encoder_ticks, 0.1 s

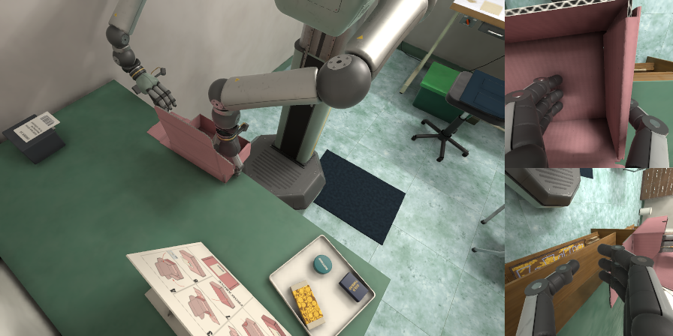R joints 55 61 -100 65 -42 51 8, 427 -359 772, -4 77 -63, 2 63 77, 28, tips 0 -24 145, 23 22 147, 0 22 146, -23 22 146. L joints 80 8 -114 83 -64 -7 70, 483 11 801, 0 0 -100, 10 100 1, 78, tips 0 50 145, 23 -46 146, 0 -46 146, -23 -48 146. Torso joints 795. Base. Camera 867 364 1577, -46 -30 -84, -63 78 7
2669,2744,915,2792,1567,2631,2135,28,0,-24,145,23,22,147,0,22,146,-23,22,146,2960,2136,753,2992,1319,1968,2847,78,0,50,145,23,-46,146,0,-46,146,-23,-48,146,795,0,0,2048

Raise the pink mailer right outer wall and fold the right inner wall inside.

2665,2671,870,2687,1577,2678,2079,28,0,-23,145,23,22,147,0,23,146,-23,22,146,2956,2126,747,2981,1315,1964,2850,82,0,50,145,23,-46,147,0,-50,147,-23,-48,147,795,0,0,2048
